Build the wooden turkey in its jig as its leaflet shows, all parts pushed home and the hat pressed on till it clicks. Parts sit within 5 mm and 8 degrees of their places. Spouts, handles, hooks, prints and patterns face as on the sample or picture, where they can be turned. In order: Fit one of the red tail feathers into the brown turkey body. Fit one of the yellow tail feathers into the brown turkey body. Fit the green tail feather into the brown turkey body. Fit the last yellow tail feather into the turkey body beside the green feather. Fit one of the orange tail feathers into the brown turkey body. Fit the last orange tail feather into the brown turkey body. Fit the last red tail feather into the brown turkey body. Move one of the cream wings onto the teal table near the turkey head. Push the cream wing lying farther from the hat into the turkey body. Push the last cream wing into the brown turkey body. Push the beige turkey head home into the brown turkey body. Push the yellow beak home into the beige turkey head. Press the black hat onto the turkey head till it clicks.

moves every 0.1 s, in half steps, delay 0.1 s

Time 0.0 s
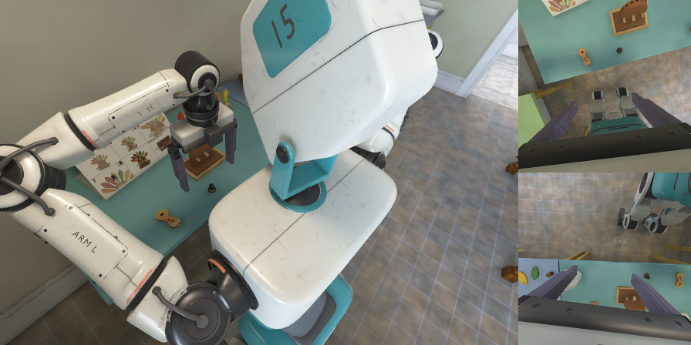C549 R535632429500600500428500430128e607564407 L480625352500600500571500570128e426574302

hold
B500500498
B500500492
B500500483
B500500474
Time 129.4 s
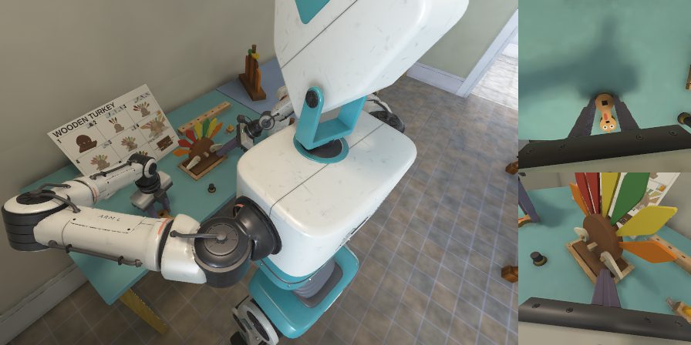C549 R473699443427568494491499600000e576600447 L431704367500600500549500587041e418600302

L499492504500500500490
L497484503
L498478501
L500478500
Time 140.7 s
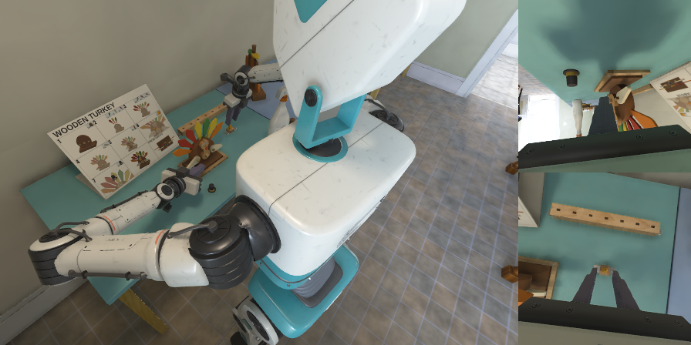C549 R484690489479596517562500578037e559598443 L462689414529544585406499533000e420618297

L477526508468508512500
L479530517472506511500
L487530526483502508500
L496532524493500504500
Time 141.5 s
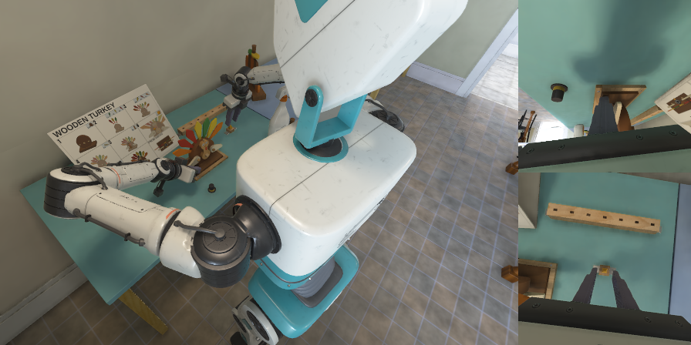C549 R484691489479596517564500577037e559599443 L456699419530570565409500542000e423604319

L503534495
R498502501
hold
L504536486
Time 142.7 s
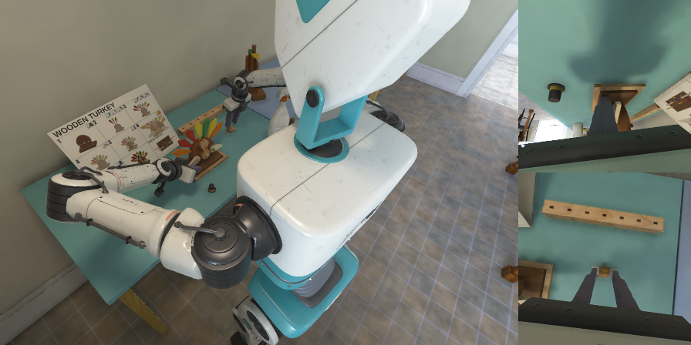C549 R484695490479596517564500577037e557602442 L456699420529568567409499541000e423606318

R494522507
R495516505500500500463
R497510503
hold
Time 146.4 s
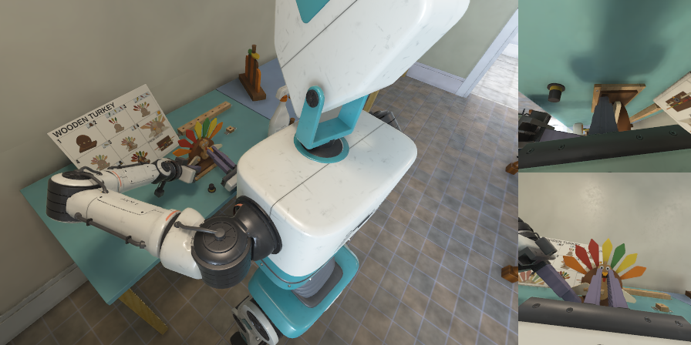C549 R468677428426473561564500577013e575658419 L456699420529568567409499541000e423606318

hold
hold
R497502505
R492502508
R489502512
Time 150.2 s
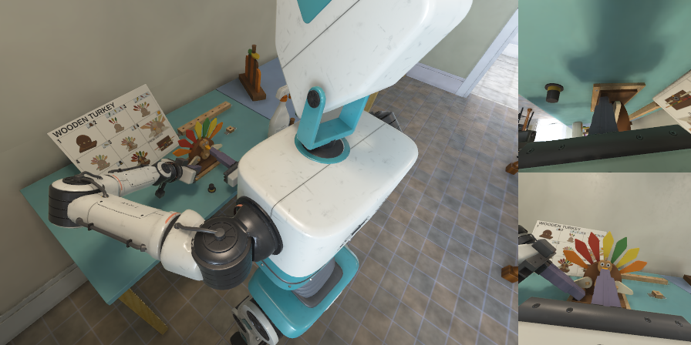C549 R469677427423499564564500577000e581655423 L456699421529566569409498541000e423608317

R495504505
R492504506
R489504510
R486504513 L508566477
R483504518e490490508
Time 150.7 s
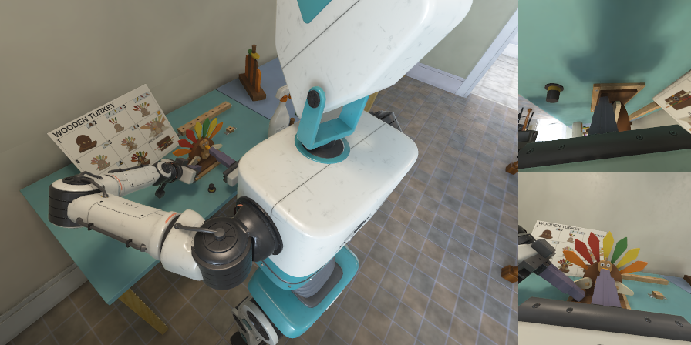C549 R469677427423499564564500577000e580655423 L456699421529566569409498541000e423608317

R480502522 L506568477
R477502523 L506568477
R476502527
R474500528
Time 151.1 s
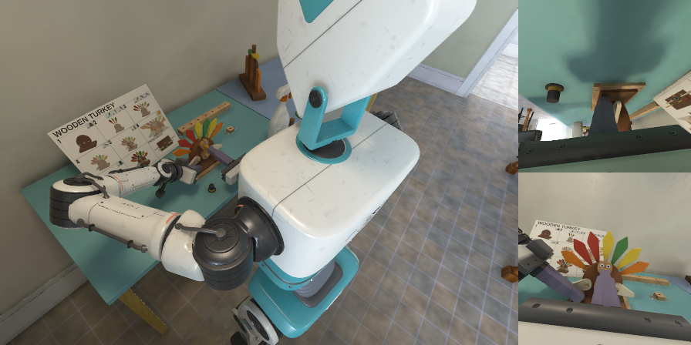C549 R467677429423499564564500577000e579654424 L456699421529566569409497541000e423609317

hold
R474500528
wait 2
R482500522 L503564480
R492500514 L503556480
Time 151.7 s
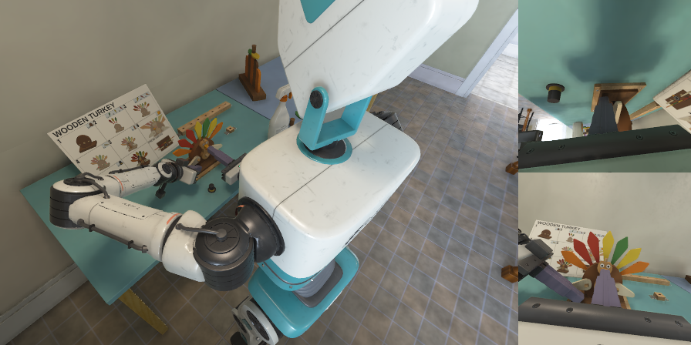C549 R467677429423499564564500577000e579654424 L456699420529566569409497541000e423609317

R516494510 L503542482
R544484512502504501540 L502526484
R568472526 L504508485
R578462543500502500500 L502488484491504502500
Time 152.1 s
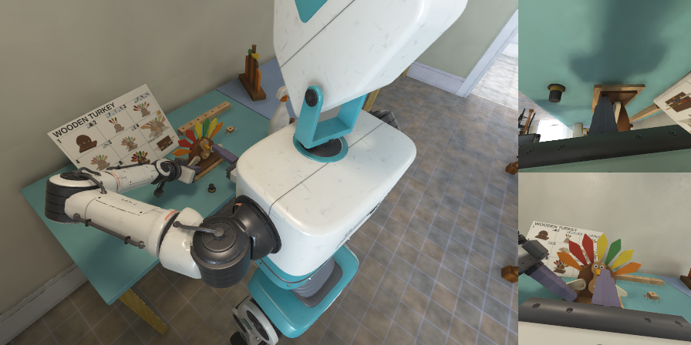C549 R474675430424499565565500576000e583653426 L456699419530569566409499541000e423606317

R572460548e574448534 L506472479495508505500
R561464543e565448527 L510464471496514507500
R541474532500498500500e549460517 L514472469491526512500
R524486519500496500500 L520480472487536517540
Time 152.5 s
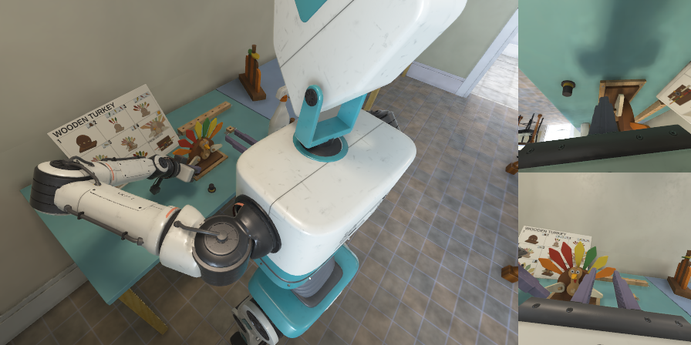C549 R487667439424499565565500576040e599643432 L457694415531572562412498547000e422597317

R510496509 L525486477486542523540e509472519
L528492480483546526540e516476533
L525496482480546530540e522478543
L524500481481546534532e528478551
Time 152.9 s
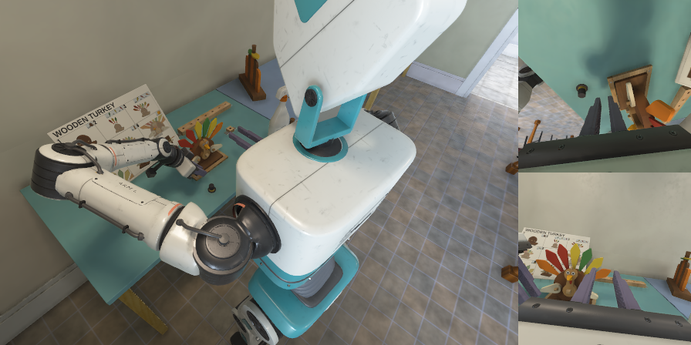C549 R491665442423499564564500577040e604639434 L463690409534585540435491575028e424591321

L524502481480544536500e532478552
L524500481480542536500e537480555
L522500481482540539500
L519502482483540541500
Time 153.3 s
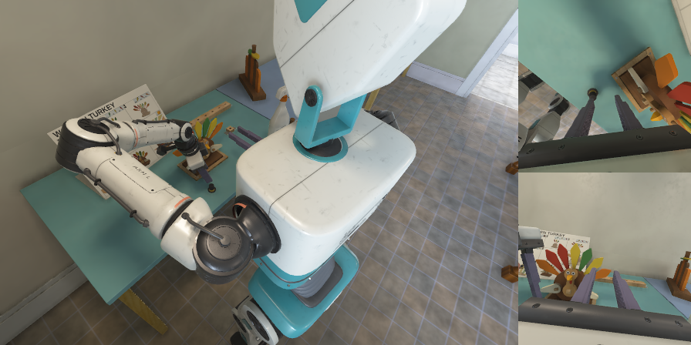C549 R491665442423499564564500577040e604639434 L467690405521596519462490592049e431586332

L519502482484538543500e555480558
L519502482486536544500
L516502486489534543500
L514502487493532544500
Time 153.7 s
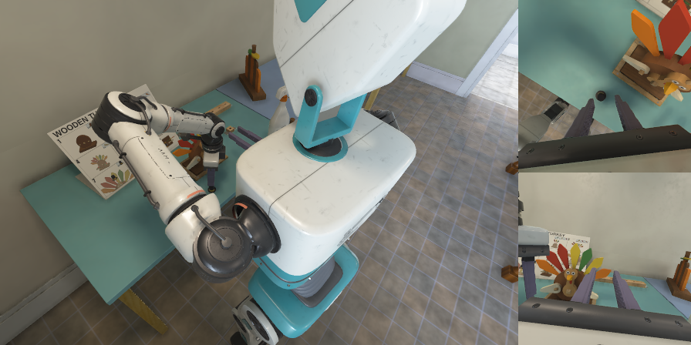C549 R490665442423499564564500577040e604639434 L471690401492599506494494600049e444580345

L511508488495526536500e558498540
L506510493497518526500e534518528
L503512495498510516500e516522517
L502510499500504506500e502518507
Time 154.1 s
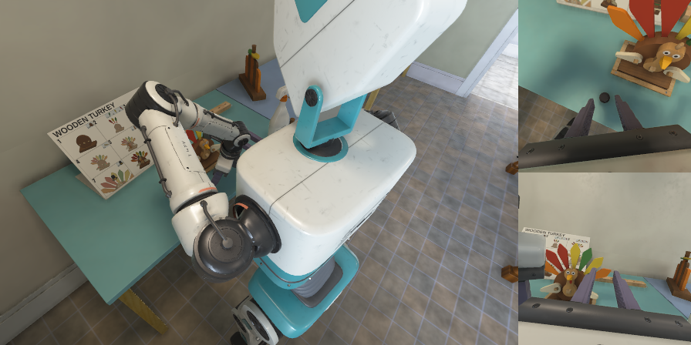C549 R491665442423499564564500577040e604639434 L474691399466594505514500599049e456579354

Le498512501
L500502500500500500500
hold
hold
hold
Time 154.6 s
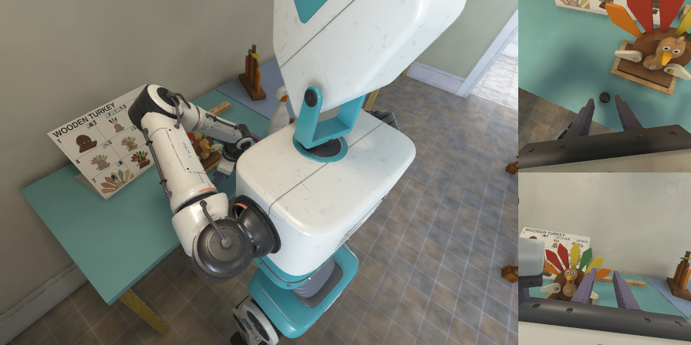C549 R491665442423499564564500577040e604639434 L474692399463593506516500599049e457582355

hold
R501500498 L501502498
hold
L501500498
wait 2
L498506501e496512501
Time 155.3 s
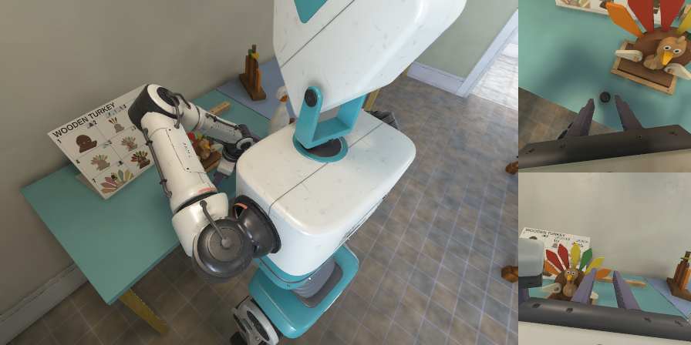C549 R491665442423499564564500577040e604639434 L474692398463593506516500599049e457582355

L494516500e488524499
L489526501e482536497
L487532503e477546494
L487532503e483544495
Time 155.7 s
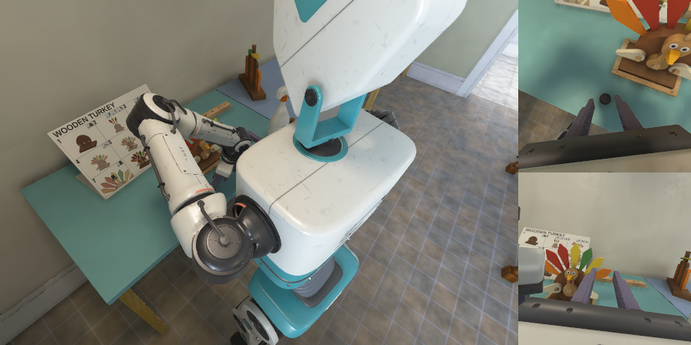C549 R491665442423499564564500577040e604639434 L473695399463593506516500599049e454586355

L489530503e490534497
L493522502e494524498
L494514500e498510499
L496508499e500502500
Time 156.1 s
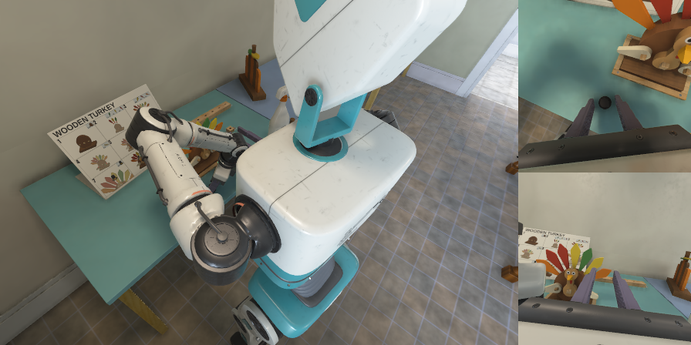C549 R491665442423499564564500577040e604639434 L470702399463593506516500599049e451594354

Le500502500
hold
L500500500500500500460
L500500500500500500460
L500500500500500500460
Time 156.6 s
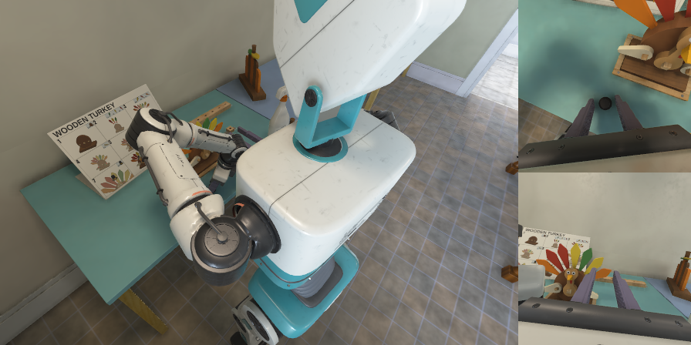C549 R491665442423499564564500577040e604639434 L470703399463593506516500599049e451595354

hold
L500500500500500500468
hold
hold
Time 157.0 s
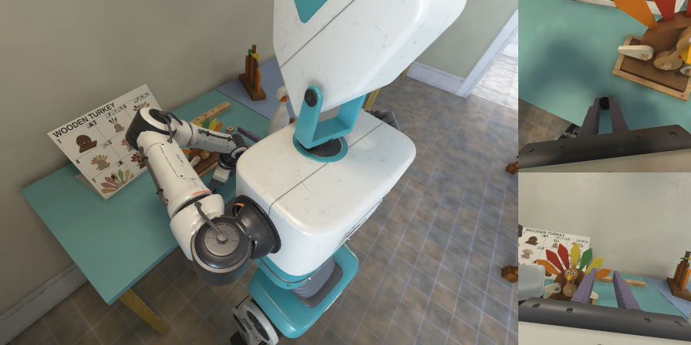C549 R491665442423499564564500577040e604639434 L470703399463593506516500599020e451595354

L500494500
L500488500
L500480500
L500474500
L500478500
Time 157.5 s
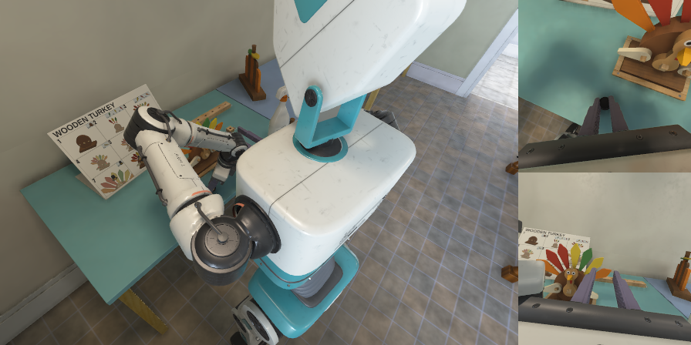C549 R491665442423499564564500577040e604639434 L470700399463593506516500599020e451593354

L500484500
hold
hold
hold
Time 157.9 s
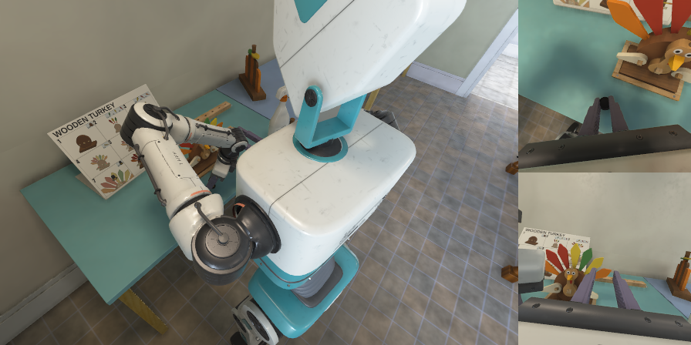C549 R491665442423499564564500577040e604639434 L470697399463593506516500599020e450591353

L498490508500504500500
L493476519499510498500
L486454536497516497500
L482436551497522497500e496466491
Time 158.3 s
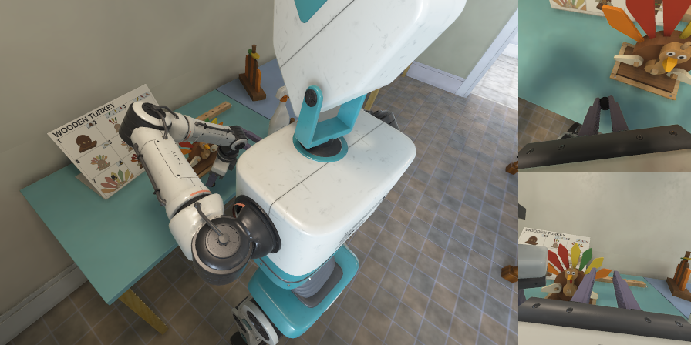C549 R491665442423499564564500577040e604639434 L469694401464593507520501598020e450589352

L481424563497528497500e500462492
L484420570499530498500e500468492
L481420574502532501500e502474494
L480424577503534503500e508478500
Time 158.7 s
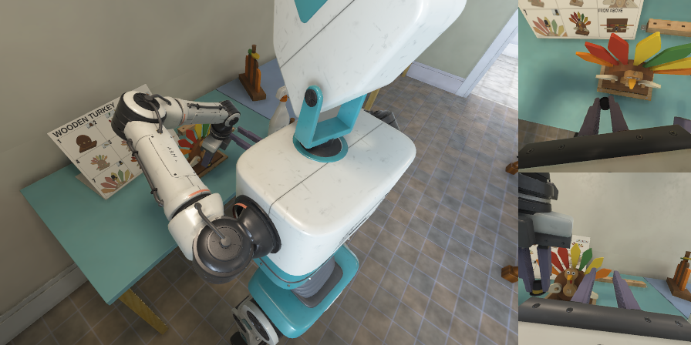C549 R491665442423499564564500577040e604639434 L466680412467594511536502593020e449582350

L483440572503530503500
L486458562503526503500
L488480544503520503500
L492494529503514503500
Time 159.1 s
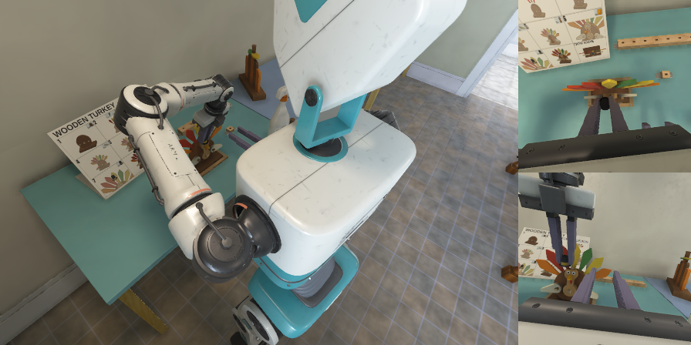C549 R491665442423499564564500577040e604639434 L462665430470593520559501581020e451580351

L496504515504508501500
L498508506
hold
hold
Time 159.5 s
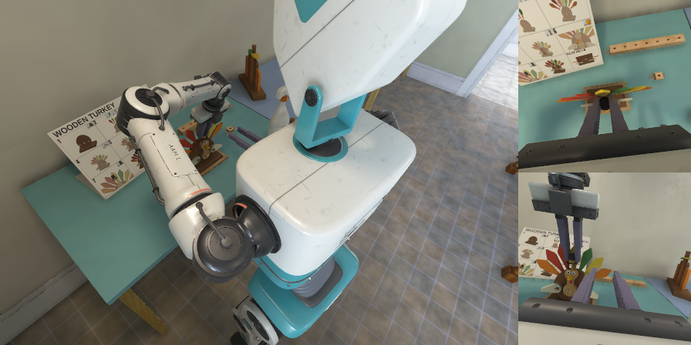C549 R491665442423499564564500577040e604639434 L461665434471593524564500577020e451581352

hold
L500502500
L500506500
L500510500498500501500
L500512500
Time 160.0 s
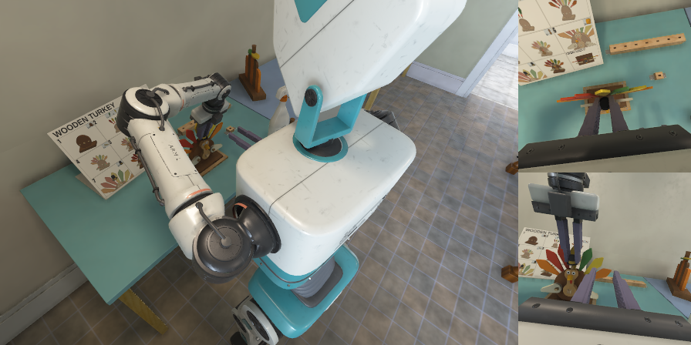C549 R491665442423499564564500577040e604639434 L460665434471593524564500577020e451581352

L502514501
L500516500
L500518500
L498520501
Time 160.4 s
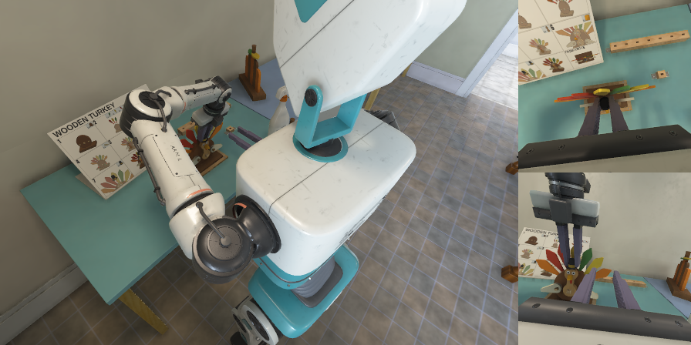C549 R491665442423499564564500577040e604639434 L460669434470593523564501577020e452583353

L498516501
L498518501
R499502502
hold
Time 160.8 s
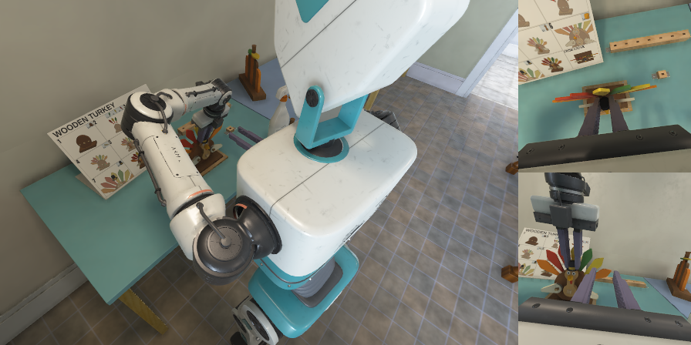C549 R491665441423499564564500577040e604639434 L460670434470592524564501577020e452584353

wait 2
L498516501
L498512499
L498508499
L498504499499500498520e502494501
L498502499e502494501
hold
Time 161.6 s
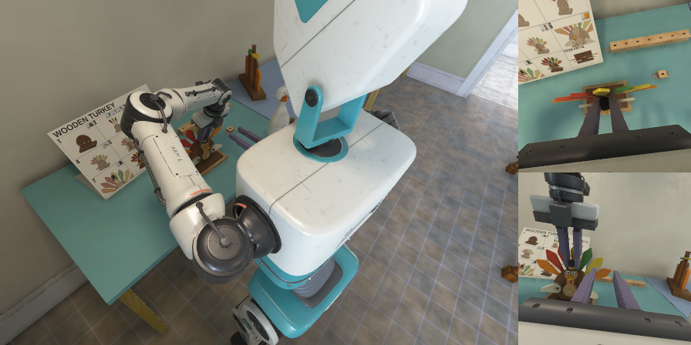C549 R491665442423499564564500577040e604639434 L460670434471593523564501577020e452584353

hold
hold
hold
L501498498
L505492495
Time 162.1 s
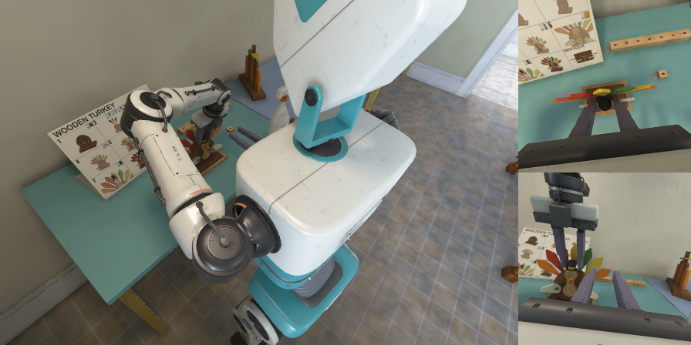C549 R491665442423499564564500577040e604639434 L460670434471593523564501577040e452583353

L511482490
L518466478
L523450467499500502500
L521444452
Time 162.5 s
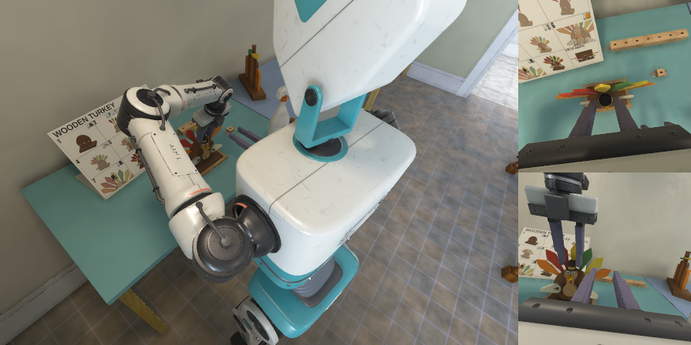C549 R491665442423499564564500577040e604639434 L463666431471593523564501577040e451580351

L516446440
L509450436e480452459
L506458439e482456460
L503470455
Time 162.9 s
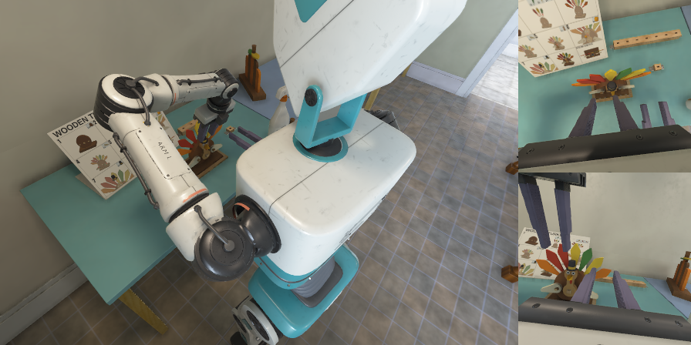C549 R491665442423499564564500577040e604639434 L466654419470592524564501577040e447570343

L503482474
L501494488
L501498496
hold
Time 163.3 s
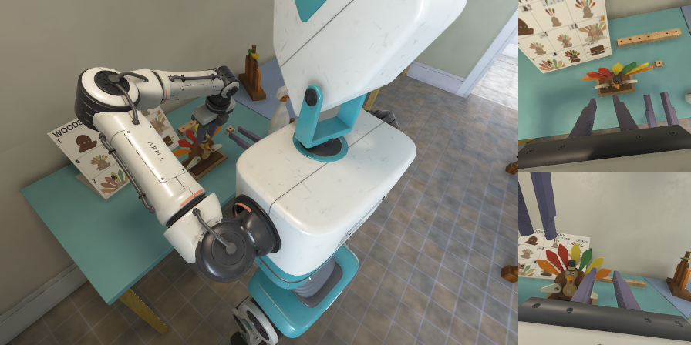C549 R491665442423499564564500577040e604639434 L467649412470593523564501577040e445565339

hold
hold
hold
hold
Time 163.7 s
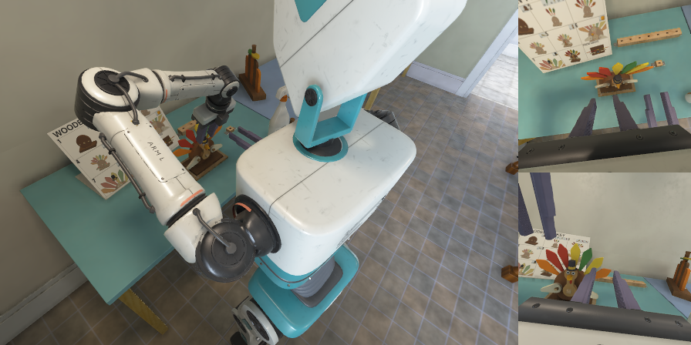C549 R491665442423499564564500577040e604639434 L467649412470593523564502577040e445565339

hold
hold
hold
hold
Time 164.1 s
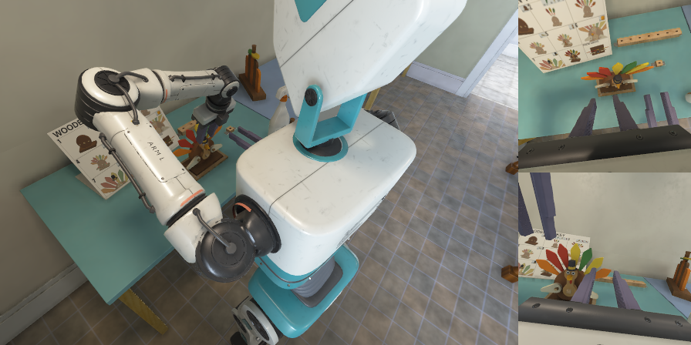C549 R491665442423499564564500577040e604639434 L467649412470593523564502577040e445565339

done
